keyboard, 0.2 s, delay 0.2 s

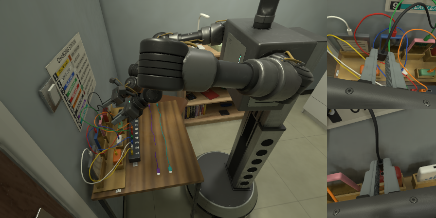R -357 558 735, -86 50 -13, -15 0 99, 9. L -216 460 497, -79 61 -8, -2 11 99, 15. Base. Camera 728, -3 63 77, 100 4 0

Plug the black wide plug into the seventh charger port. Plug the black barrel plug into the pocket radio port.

R> f5 s2 x9 L> x15
